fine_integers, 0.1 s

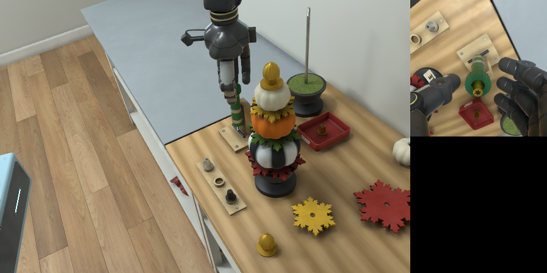R 626 426 177, -1 0 -100, 35 94 0, 52, tips 0 -39 176, 30 36 178, 0 37 178, -30 36 178. Camera 479 -327 730, 5 73 -68, 97 -21 -15
62638,42588,17679,-5568,-30858,-18,5247,0,-3876,17614,3034,3578,17753,0,3702,17813,-3034,3630,17787

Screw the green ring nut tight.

62696,42540,17645,1257,-31337,23,5210,0,-3865,17623,3034,3564,17748,0,3684,17812,-3034,3563,17784
